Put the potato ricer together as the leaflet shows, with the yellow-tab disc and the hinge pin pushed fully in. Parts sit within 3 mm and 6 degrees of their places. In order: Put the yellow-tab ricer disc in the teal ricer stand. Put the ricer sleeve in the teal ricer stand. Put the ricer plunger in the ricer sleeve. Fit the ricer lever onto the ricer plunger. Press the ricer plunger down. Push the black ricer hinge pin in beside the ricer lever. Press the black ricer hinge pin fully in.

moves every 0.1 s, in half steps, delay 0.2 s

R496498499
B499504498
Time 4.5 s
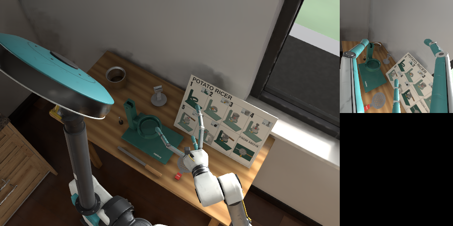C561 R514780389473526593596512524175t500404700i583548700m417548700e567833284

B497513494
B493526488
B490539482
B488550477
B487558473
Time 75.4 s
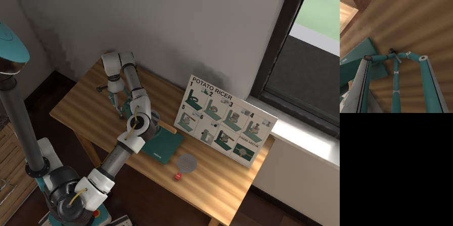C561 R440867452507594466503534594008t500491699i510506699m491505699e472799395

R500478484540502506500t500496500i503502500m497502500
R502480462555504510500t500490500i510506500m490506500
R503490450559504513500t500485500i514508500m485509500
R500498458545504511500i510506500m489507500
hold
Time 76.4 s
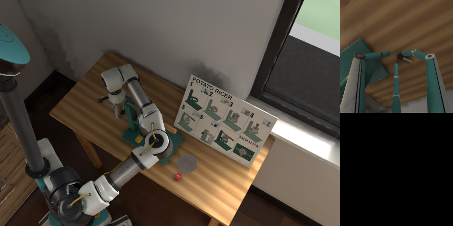C561 R440866450500600500504500600042t500473699i524514699m476514699e490797377

R499510534500492500500
R500524538
R500534526500494500500
R500534512
R497526504
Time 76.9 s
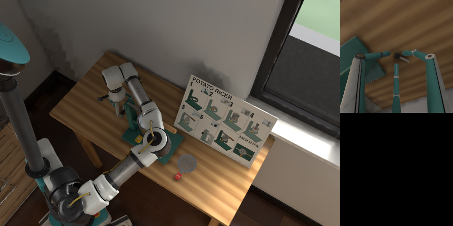C561 R440867454500600500502500600042t500473699i524514699m476514699e488798379

hold
hold
hold
Rt500501500i498499500m501499500
Rt500504500i496498500m503498500
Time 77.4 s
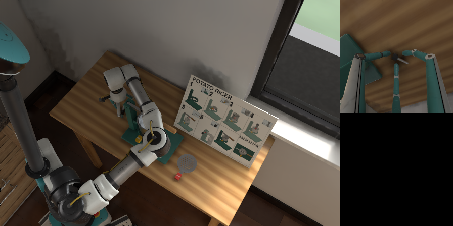C561 R440872455500600500500500600042t500473699i524514699m476514699e488800380

hold
Rt500504500i496498500m503498500
Rt500503500i497498500m503498500
Rt500503501i497498501m503498501
Rt500503501i497498501m503498501
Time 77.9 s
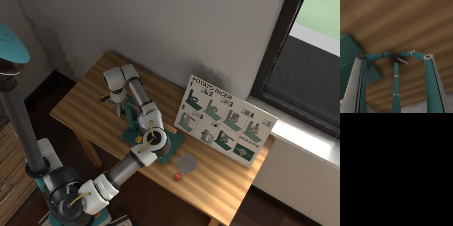C561 R440872455500600500500500600032t500478699i519511699m480512699e488800380

Rt500504500i496497500m504498500
Rt500506500i495497500m505497500
Rt500506500i495497500m505497500
Rt500501500i498499500m501499500
Rt500506497i492495496m507496496
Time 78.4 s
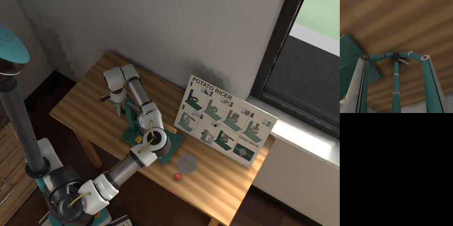C561 R440872455500600500500500600021t500483700i514508700m485509700e488800380

Rt500511495i485491493m514492494
Rt500515494i482489492m518489493
Ri484490493
Rt500512496i484492494m518488493
hold
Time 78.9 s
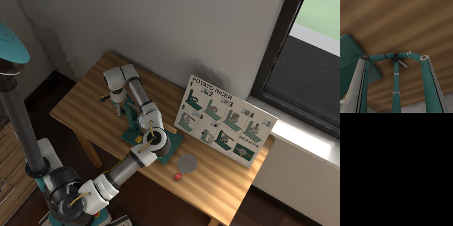C561 R440872455500600500500500600015t500486698i511506698m487508699e488800380

Ri484493494m517488493
hold
hold
R494472497500502500500
R489444492502504500500
R472412474504508499500
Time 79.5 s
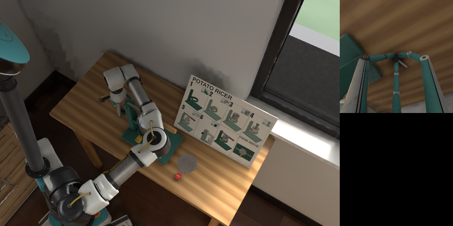C561 R440872455500600500500500600015t500487698i511506698m487508699e488800380

R451396450507512497500
R436390426507516497500
R431390409507518497500
R437394396506520499500i484494494m517487492e507428455
R446398387504520499500
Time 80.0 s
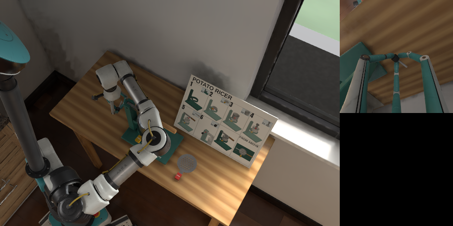C561 R435858449501600503506497600015t500487698i511506698m487508699e488792377

R463398381504520499500
R482398378505520497500
R510398380505518497500
R537400386505518497500e534454392
R568406409505518497500e539470387
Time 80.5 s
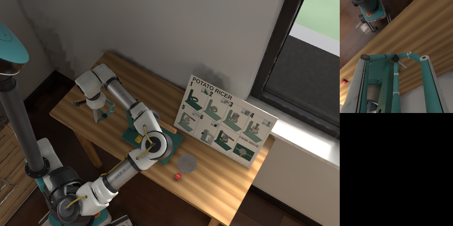C561 R425838429503600507519492598015t500487698i510506698m486507699e490778367

R590416437505518497500e535476386
R590438477505516497500e520476410
R577460512502512498500e509478437
R549480523
hold
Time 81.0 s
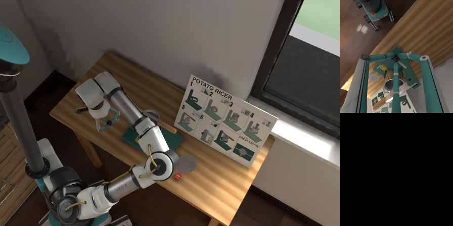C561 R438820412506599511530487594015t500487698i510506698m486507699e496771346

R508496511500502498500
hold
hold
hold
R501500508498492500500t499511497m519489492
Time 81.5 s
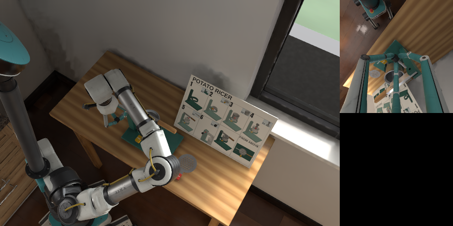C561 R445818415507599511533487593015t500487698i510506698m486507699e496768342

R506500515498488502500
R511500522498486502500
R512500526
R512498526
R510498526
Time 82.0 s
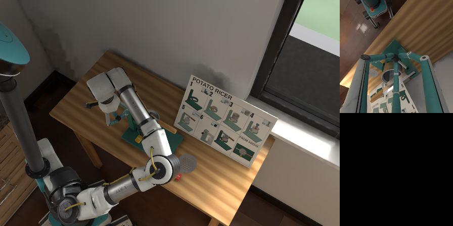C561 R446818417506599511528488595015t500486698i510506698m486507699e496770344

R510498526
R511498524t499511497i486494495
R508498517
hold
hold
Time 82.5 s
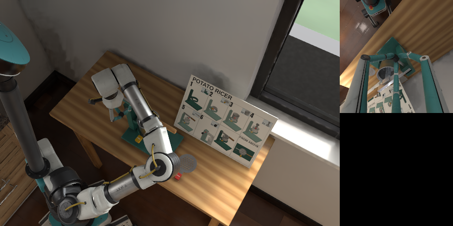C561 R449818422505599511527488596015t500486699i510506698m486507699e496771346

hold
hold
R496496499509504497500t500505498i493497498m510494496
R496496499517510494500t500500501i500500501m500500501
R494494497524514491500t500499500i501500500m499500500
R495494495528516488500
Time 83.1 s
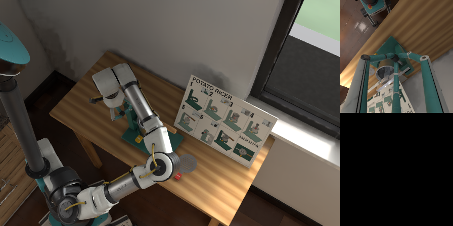C561 R449818423506599512528486595016t500486699i511507699m486508699e496771346

R494492497528516488500t500499499i500500499m500500499e505484454
R497492495530516488500t500501499i499500499m501499499
R497492495528516490500t500495500i505503500m496502500
R497492495528516490500t500496500i504503500m497501499
R497492495528516490500t500490501i509505501m492504500
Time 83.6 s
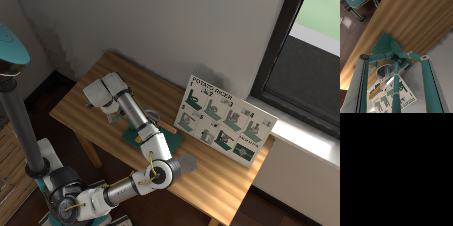C561 R450817423516594529536467587020t500484699i512507699m484509699e496768339

R495490493528516488500t500496500i504502500m497502500
R495490493530516488500t500493501i508504501m494504501
R495490493528514490500t500493500i508505500m494504500
R497492495521510493500t500493500
hold
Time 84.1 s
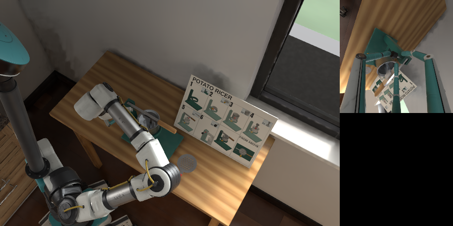C561 R450815423527586544542449575041t500473700i523513699m476514700e496765333

hold
R496498501
hold
hold
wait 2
R498498502
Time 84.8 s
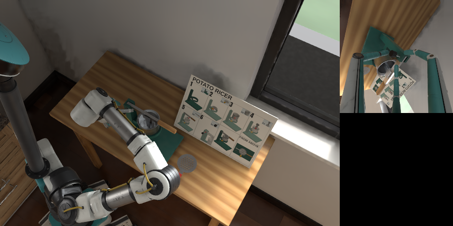C561 R451814423530582549543442570052t500468699i528516699m472516699e495763330

R501498506
R502498510
R504498513
R504500513
R504498513
R504498513
R504498513
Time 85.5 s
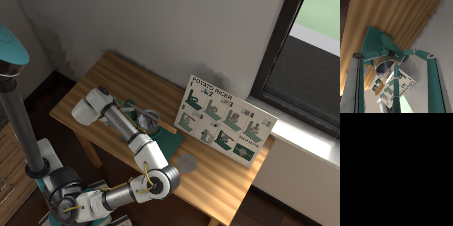C561 R452814425530582549543443570052t500468699i528516699m472516699e495764331

R504500513
R504500513
R504498513
R504498513
R504498513
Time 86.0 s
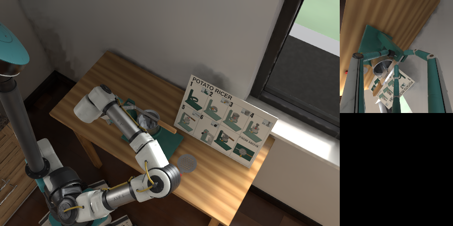C561 R453814427530582549543443570052t500467699i528516699m472516699e496765332

R504498513
R504498511
hold
R499498504
hold
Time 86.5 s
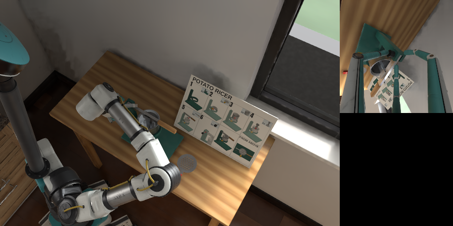C561 R455814429530582549543443570052t500467699i528516699m472516699e496765333

hold
R483492479
R470482459t500497500i503502500m497502500e492482473
R460458443t500491500i508504500m492504500
R459434439500502500500t500486500i513507500m488507500
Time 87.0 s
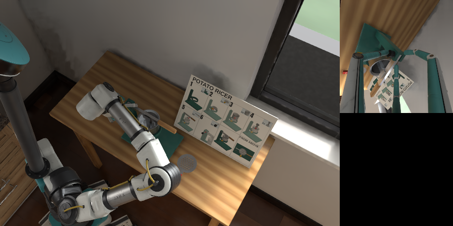C561 R454814429530582549543443570052t500467699i528516699m472516699e496765333

R464416446t500485500i514508500m487508500
R468406455i509505500m491505500
R473408464t500496500
R478416470
R485442480
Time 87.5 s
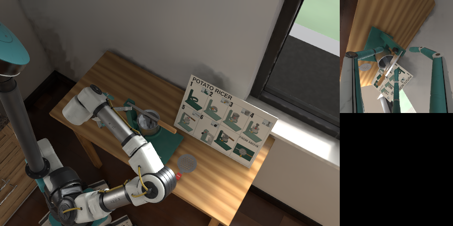C561 R448801418530582549543442569089t500449699i544525699m456525699e492758327

R489468490
hold
hold
hold
hold
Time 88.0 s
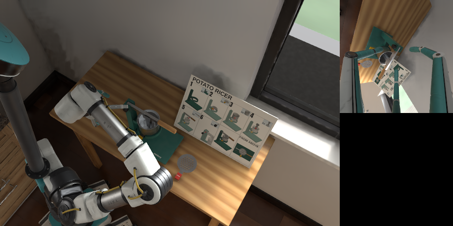C561 R445792415530582549543443569089t500449699i544525699m456525699e489755325

hold
hold
hold
hold
hold
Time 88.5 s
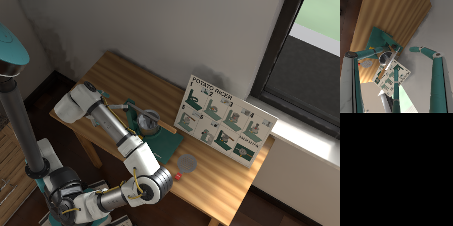C561 R445792415530582549543443569089t500449699i544525699m456525699e489754325

hold
hold
hold
hold
hold
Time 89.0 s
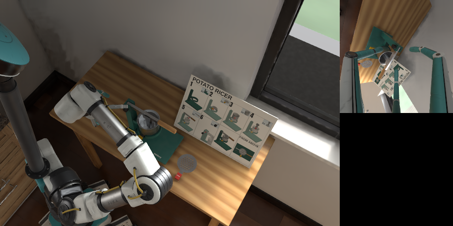C561 R445792415530582549543443569089t500449699i544525699m456525699e489754325

done
